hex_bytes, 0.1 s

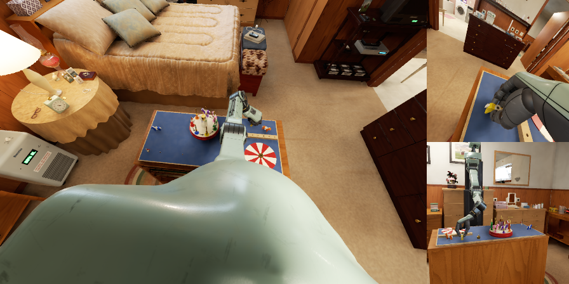R 284 822 619, 10 99 11, 92 -5 -38, 11, tips 20 42 148, 30 72 150, 8 73 150, -14 49 70. Base. Head 21 62. Camera 1636, 0 88 48, 100 0 0

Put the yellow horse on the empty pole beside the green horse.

8127F275380E806793FFF80080080080080080080080080080080A7EC800800800800800
